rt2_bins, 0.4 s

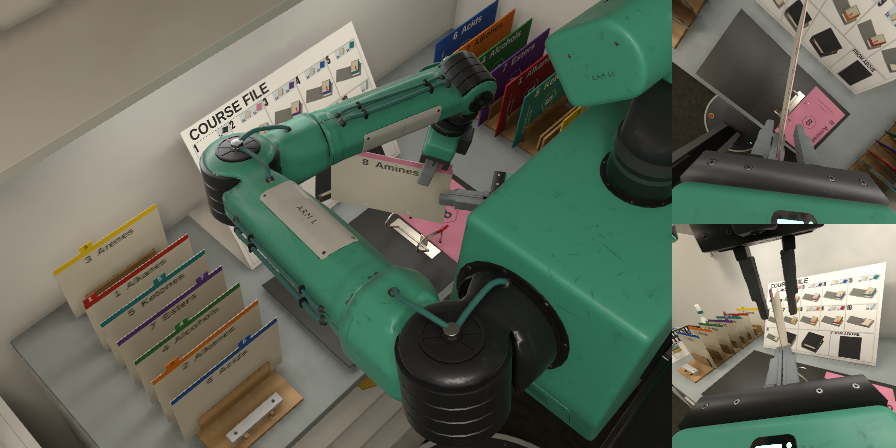R 381 -177 1032, 87 48 -10, 49 -87 1, 0. L 416 -159 1090, 16 9 -98, 48 -88 0, 30. Base. Camera -86 574 2086, 42 -43 -79, -72 -70 0

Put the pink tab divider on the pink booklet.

0 128 128 128 129 127 127 255 128 128 144 128 128 128 99 128 128 128
